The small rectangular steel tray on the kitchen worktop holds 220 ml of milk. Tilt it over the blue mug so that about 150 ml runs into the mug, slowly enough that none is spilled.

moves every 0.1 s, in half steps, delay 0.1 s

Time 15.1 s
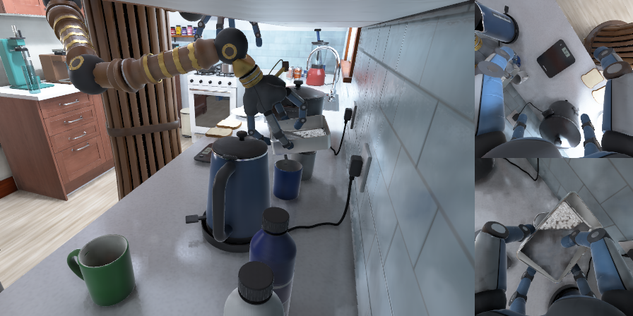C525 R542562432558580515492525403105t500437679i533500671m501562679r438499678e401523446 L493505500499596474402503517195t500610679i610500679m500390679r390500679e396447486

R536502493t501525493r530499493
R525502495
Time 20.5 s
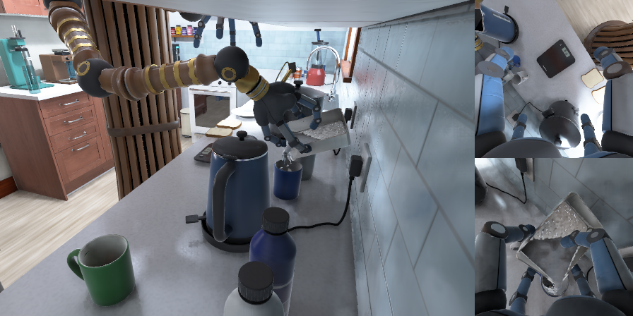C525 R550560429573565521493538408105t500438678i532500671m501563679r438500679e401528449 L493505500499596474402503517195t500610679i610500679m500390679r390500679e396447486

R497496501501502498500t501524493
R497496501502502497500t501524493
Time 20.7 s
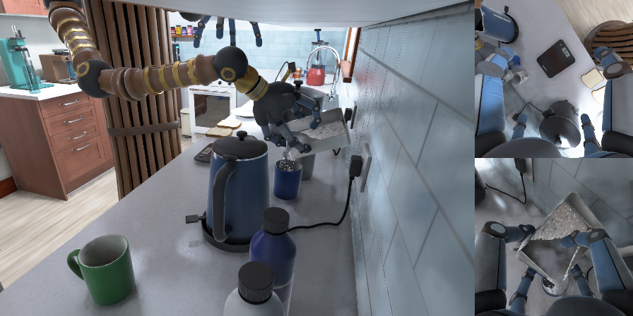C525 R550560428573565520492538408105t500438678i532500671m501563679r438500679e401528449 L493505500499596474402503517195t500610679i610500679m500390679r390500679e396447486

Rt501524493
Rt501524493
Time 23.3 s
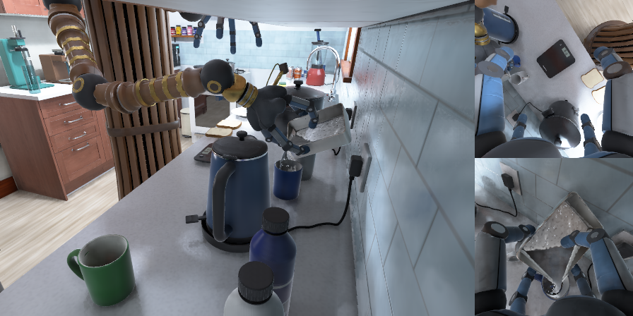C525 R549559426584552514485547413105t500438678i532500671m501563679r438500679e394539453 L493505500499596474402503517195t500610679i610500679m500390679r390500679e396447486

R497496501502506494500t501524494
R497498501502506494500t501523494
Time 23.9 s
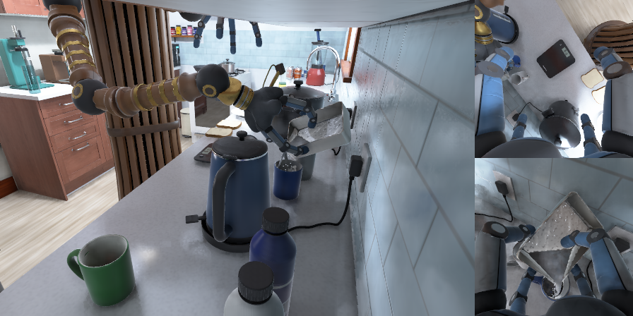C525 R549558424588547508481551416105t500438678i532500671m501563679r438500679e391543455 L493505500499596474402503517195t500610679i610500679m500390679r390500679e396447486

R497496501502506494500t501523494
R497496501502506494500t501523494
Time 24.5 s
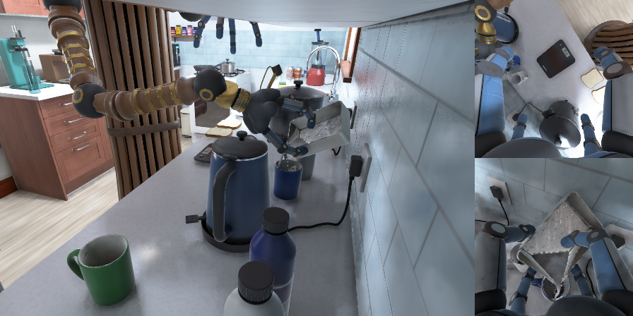C525 R549558424590543504479553418105t500438678i532500671m501563679r438500679e389546457 L493505500499596474402503517195t500610679i610500679m500390679r390500679e396447486

Rt501523494m493465489
R498498503501502498500t501523494
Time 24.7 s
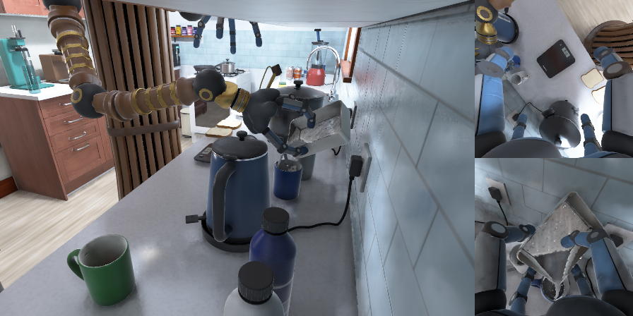C525 R549558423590543503478553418105t500438678i532500671m501563679r438500679e389546457 L493505500499596474402503517195t500610679i610500679m500390679r390500679e396447486

Rt501523494
Rt501523494m492464489
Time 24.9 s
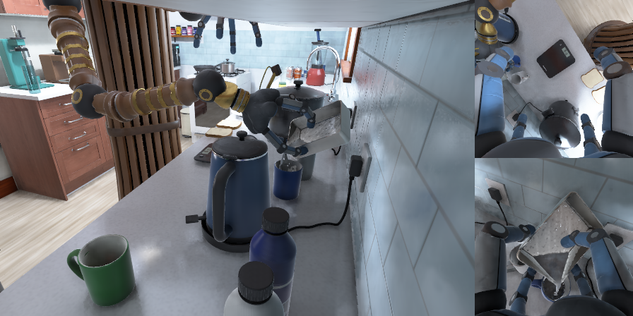C525 R549558423591542503478553418105t500438678i532500671m501563679r438500679e388547458 L493505500499596474402503517195t500610679i610500679m500390679r390500679e396447486

Rt501523494
Rt501523494
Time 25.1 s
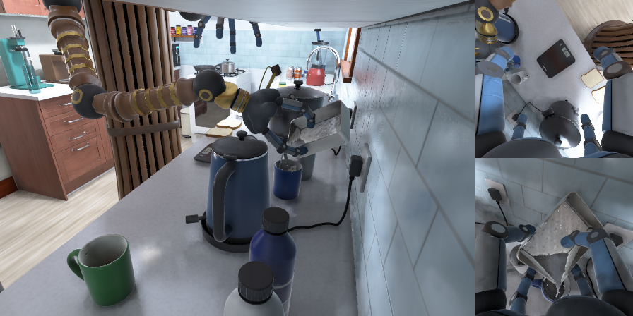C525 R549558423591542503478553418105t500438678i532500671m501563679r438500679e388547458 L493505500499596474402503517195t500610679i610500679m500390679r390500679e396447486

Rt501523494
Rt501523494
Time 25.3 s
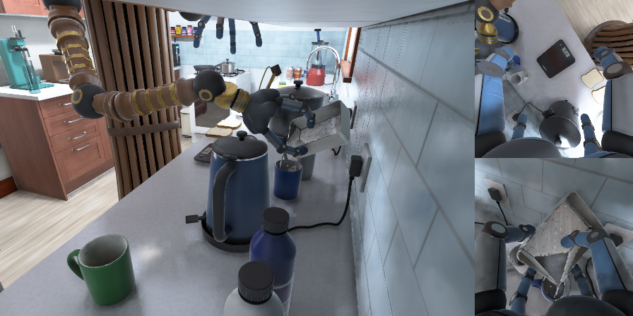C525 R549558423591542503478553418105t500438678i532500671m501563679r438500679e388547458 L493505500499596474402503517195t500610679i610500679m500390679r390500679e396447486

Rt501523494
Rt501523494
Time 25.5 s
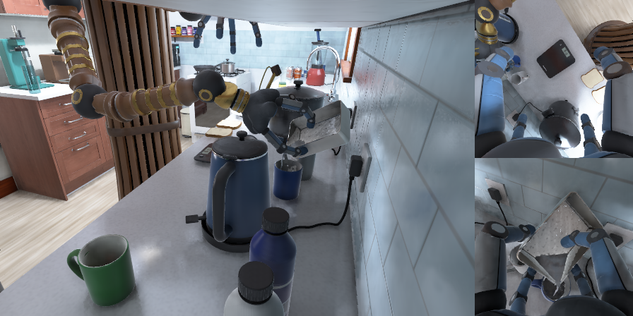C525 R549558423591542503478553418105t500438678i532500671m501563679r438500679e388547458 L493505500499596474402503517195t500610679i610500679m500390679r390500679e396447486

R501498503499498502500t501523494
R499498504497494505500t501523494
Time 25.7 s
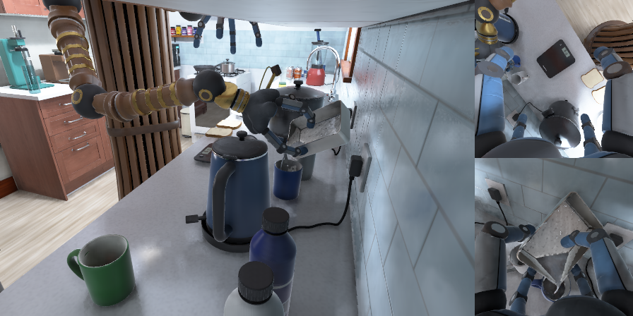C525 R549558423590543503478553418105t500438678i532500671m501563679r438500679e389546457 L493505500499596474402503517195t500610679i610500679m500390679r390500679e396447486

R500498507494488508500t501523494
R502498508494482513500t501523494
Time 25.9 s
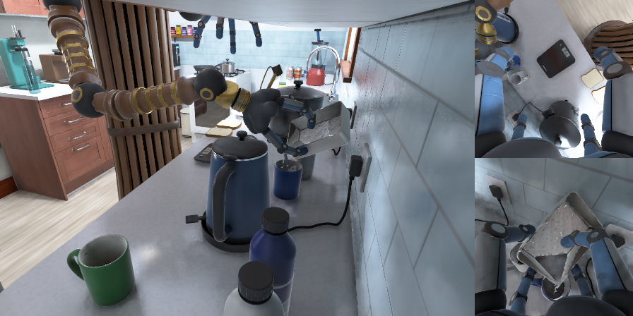C525 R549558424589545506480551416105t500438678i532500671m501563679r438500679e390544456 L493505500499596474402503517195t500610679i610500679m500390679r390500679e396447486

R502500511493478517500t501523494
R501500513491476521500t501523494
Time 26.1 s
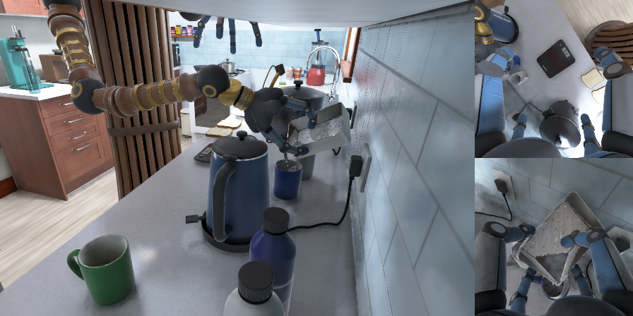C525 R549559425585551512484547413105t500438678i532500671m501563679r438500679e392540453 L493505500499596474402503517195t500610679i610500679m500390679r390500679e396447486

R500502514488474521500t501523494
R500502514486476522500t501523494
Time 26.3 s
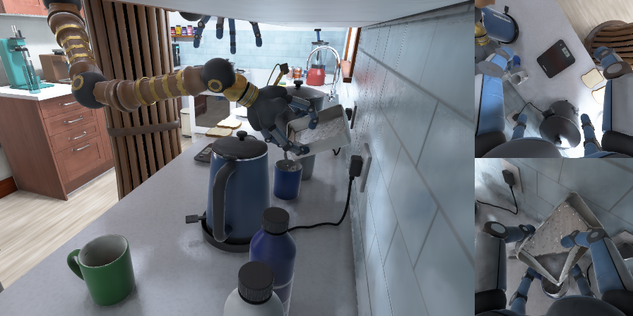C525 R549560426579558517489542410105t500438678i532500671m501563679r438500679e396534450 L493505500499596474402503517195t500610679i610500679m500390679r390500679e396447486

R501502513486480522500t501523494
R499502512487486520500t501523494
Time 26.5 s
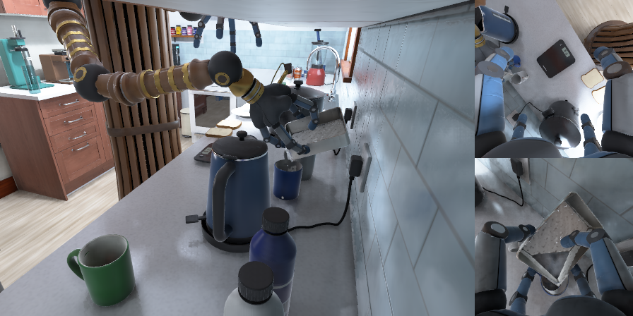C525 R549561428573565520493537407105t500438678i532500671m501563679r438500679e400529449 L493505500499596474402503517195t500610679i610500679m500390679r390500679e396447486

R499502509489492517500t501523494
R500502507492494512500t501523494
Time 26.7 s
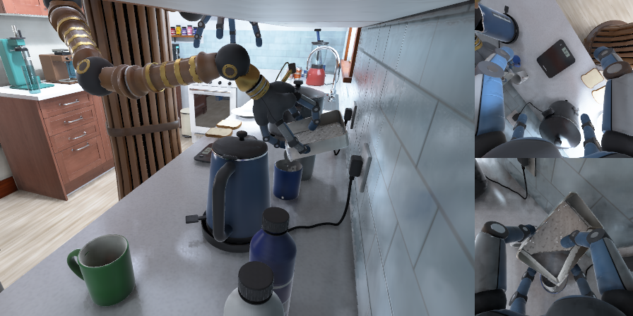C525 R549562429568571520494532405105t500438678i532500671m501563679r438500679e403525448 L493505501499596474402503517195t500610679i610500679m500390679r390500679e396447486

R499498504496496507500t501523494
R498500503497500505500t501523494
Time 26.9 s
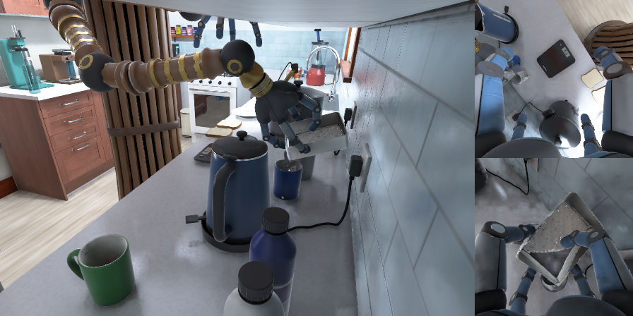C525 R549562429565573520495530405105t500438678i532500671m501563679r438500679e404523448 L493505501499596474402503517195t500610679i610500679m500390679r390500679e396447486

Rt501523494
Rt501523494
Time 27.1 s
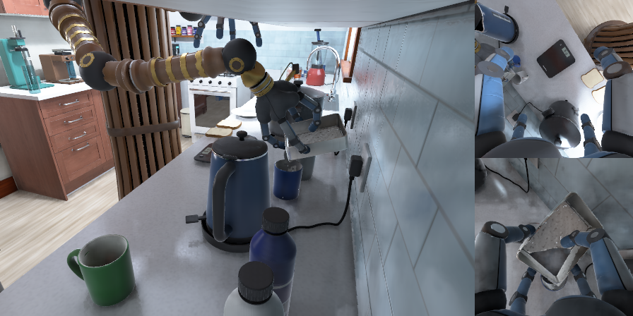C525 R549562429565574519494529405105t500438678i532500671m501563679r438500679e405523448 L493505500499596474402503517195t500610679i610500679m500390679r390500679e396447486

Rt501523494
Rt501523494
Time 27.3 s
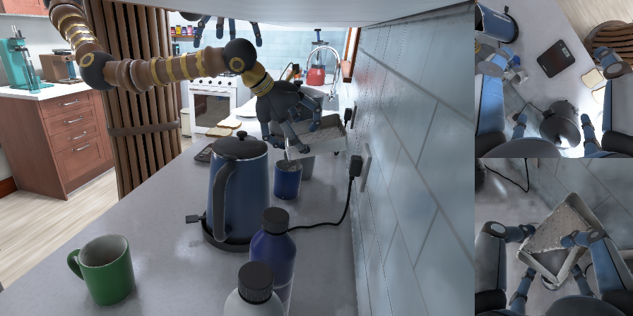C525 R549562429565574519494529405105t500438678i532500671m501563679r438500679e405523448 L493505500499596474402503517195t500610679i610500679m500390679r390500679e396447486

Rt501523494
Rt501523494
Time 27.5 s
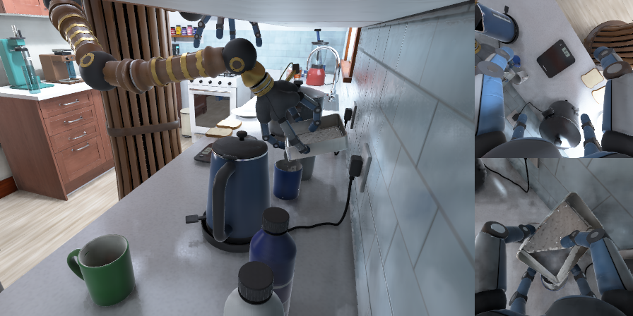C525 R549562429565574519494529405105t500438678i532500671m501563679r438500679e405523448 L493505500499596474402503517195t500610679i610500679m500390679r390500679e396447486

Rt501523494
Rt501523494
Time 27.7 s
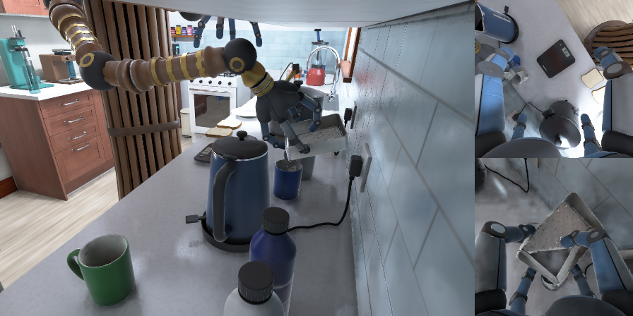C525 R549562429565574519494529405105t500438678i532500671m501563679r438500679e405523448 L493505500499596474402503517195t500610679i610500679m500390679r390500679e396447486

Rt501523494
Rt501523494
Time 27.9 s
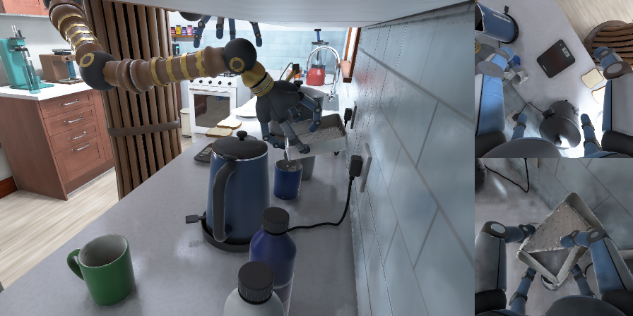C525 R549562429565574519494529405105t500438678i532500671m501563679r438500679e405523448 L493505500499596474402503517195t500610679i610500679m500390679r390500679e396447486

Rt501523494
Rt501523494
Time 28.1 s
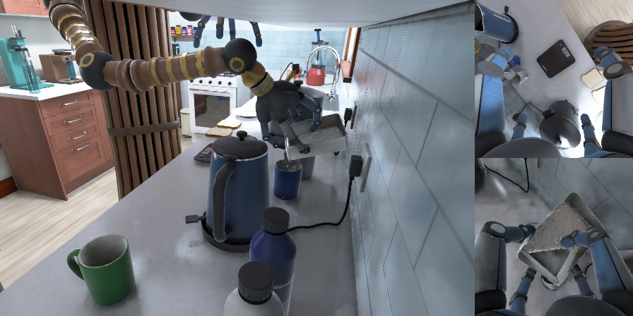C525 R549562429565574519494529405105t500438678i532500671m501563679r438500679e405523448 L493505500499596474402503517195t500610679i610500679m500390679r390500679e396447486

Rt501523494
Rt501523494
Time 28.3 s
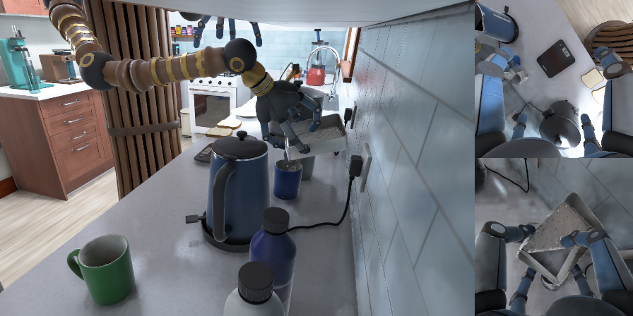C525 R549562429565574519494529405105t500438678i532500671m501563679r438500679e405523448 L493505500499596474402503517195t500610679i610500679m500390679r390500679e396447486

Rt501523494
Rt501523494
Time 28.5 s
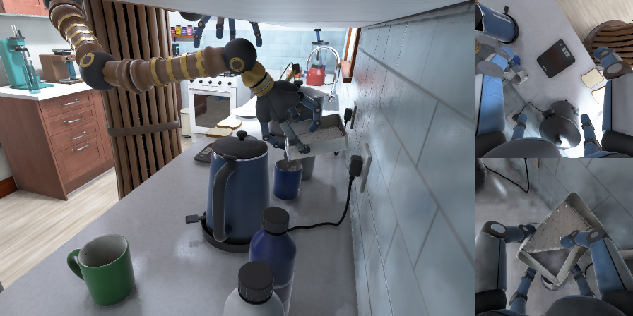C525 R549562429565574519494529405105t500438678i532500671m501563679r438500679e405523448 L493505500499596474402503517195t500610679i610500679m500390679r390500679e396447486

Rt501523494
Rt501523494
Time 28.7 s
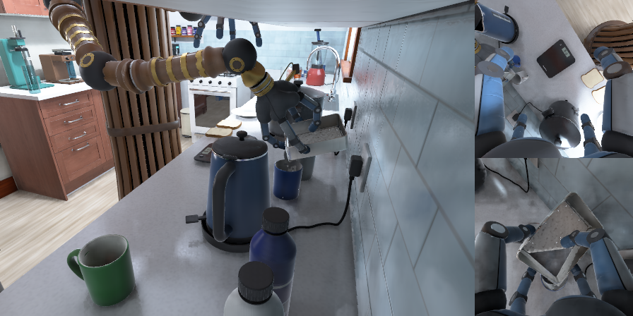C525 R549562429565574519494529405105t500438678i532500671m501563679r438500679e405523448 L493505500499596474402503517195t500610679i610500679m500390679r390500679e396447486

R496496502t501523494
R491494503t501523494
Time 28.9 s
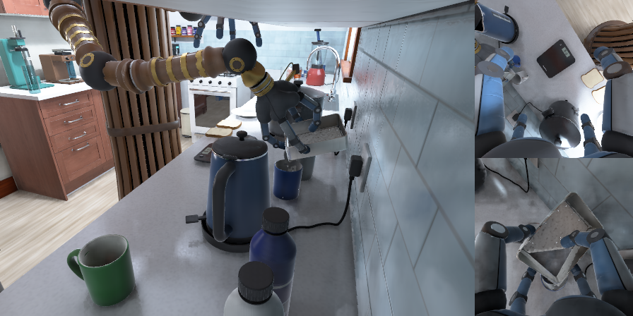C525 R549562429565574519494529405105t500438678i532500671m501563679r438500679e405523448 L493505500499596474402503517195t500610679i610500679m500390679r390500679e396447486

R476490508t501523494
R459486511497500501500t501523494e466514482
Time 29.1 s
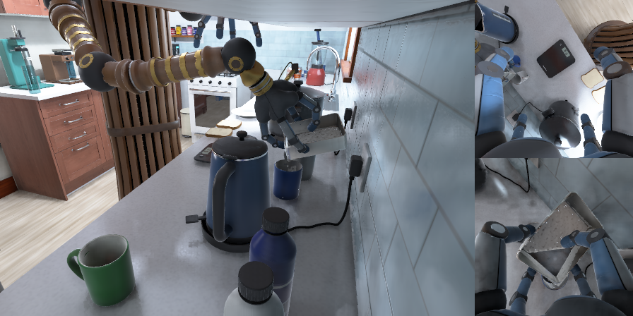C525 R547562430565574518493529405105t500438678i532500671m501563679r438500679e403524448 L494505501499596474402503517195t500610679i610500679m500390679r390500679e396447486

R440484515495498504500t501523494
R422484520496498507500t501523494
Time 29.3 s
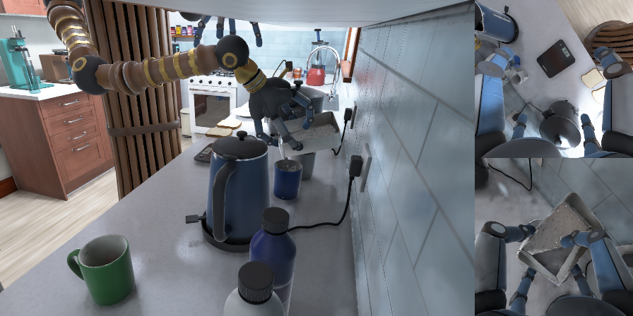C525 R541560431564575517493527404105t500438678i532500671m501563679r438500679e397527445 L493505500499596474402503517195t500610679i610500679m500390679r390500679e396447486

R414488522491494513500t501523494
R412492521486488517500t501523494
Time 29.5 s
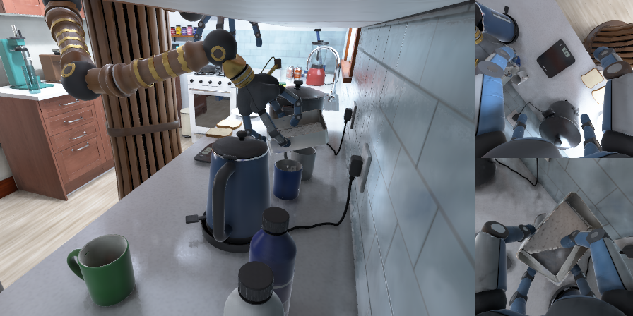C525 R531559433560578515494524403105t500438678i532500671m501563679r438500679e390530444 L493505500499596474402503517195t500610679i610500679m500390679r390500679e396447486

R415496516484482521500t501523494e465492477
R421502510484476521500t501523494e472482474
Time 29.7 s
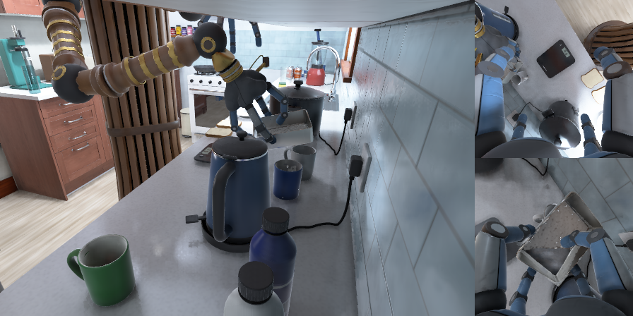C525 R522559434554583513498517401105t500438678i532500671m501563679r438500679e385531441 L493505501499596474402503517195t500610679i610500679m500390679r390500679e396447486

R427504505485472519500t501523494e475482476
R430506501487470516500t501523494e474488481
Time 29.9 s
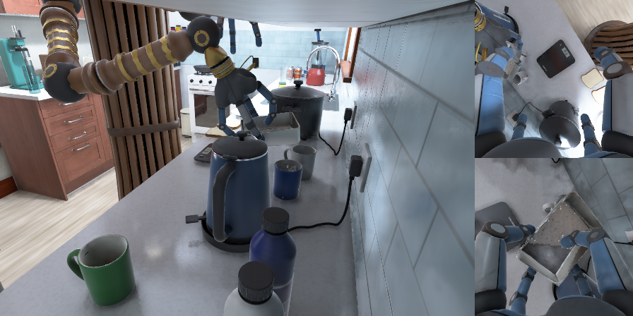C525 R514560435547587513507511401105t500438678i532500671m501563679r438500679e382529439 L493505500499596474402503517195t500610679i610500679m500390679r390500679e396447486

R435506497487470513500t501523494e473488482
R438506492488468511500t501523494e473488482
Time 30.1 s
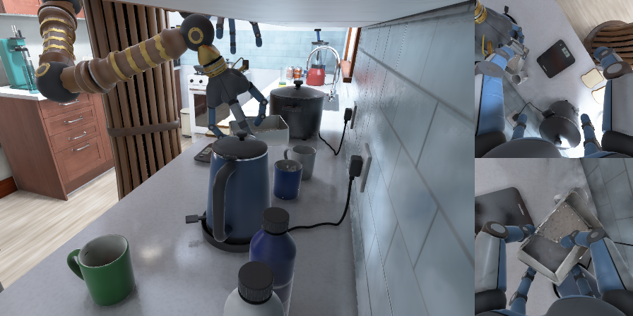C525 R506561434542590513518506402105t500438678i532500671m501563679r438500679e378529437 L493505500499596474402503517195t500610679i610500679m500390679r390500679e396447486

R439508491489466509500t501523494e472490484
R441510487490466508500t501523494e471492486
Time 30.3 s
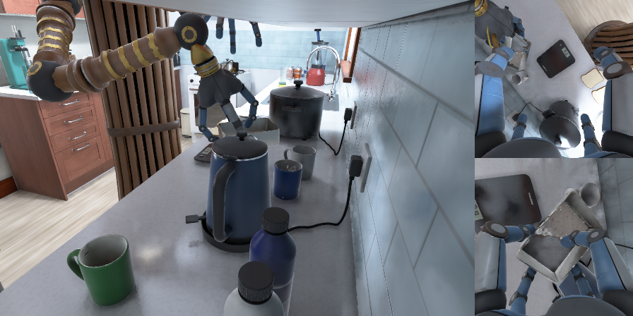C525 R499562433538592514530502405105t500438678i532500671m501563679r438500679e374528435 L493505500499596474402503517195t500610679i610500679m500390679r390500679e396447486

R443510484494466506500t501523494e471492486
R444510480495466504500t501523494e470494487
